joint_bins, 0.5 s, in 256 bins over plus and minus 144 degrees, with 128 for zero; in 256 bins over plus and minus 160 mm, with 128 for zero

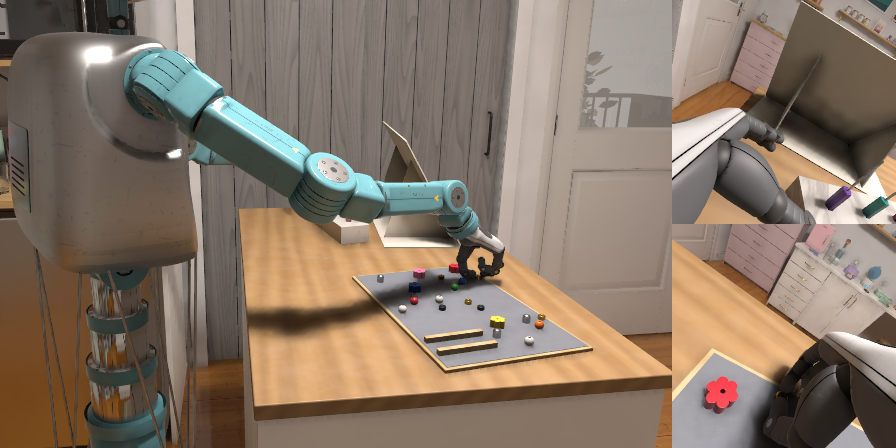R joints 47 41 -38 56 42 -47 36, 616 -447 8, 8 16 -98, 89 -45 0, 2, tips 18 34 106, 19 58 108, 6 43 68. L joints 52 15 2 35 78 -67 -6, 635 193 94, -8 -92 -37, -99 4 12, 96, tips 15 12 123, 21 -106 124, 4 -106 125. Torso joints 382. Base. Camera -360 -1256 463, 57 77 -27, 81 -59 2

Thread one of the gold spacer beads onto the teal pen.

131 133 127 137 131 119 130 0 128 128 128 128 128 128 128 128 128 128 128 128 128 128 128 128 255 128 128 128 128 128 128 128 128 128 128 128 128 128
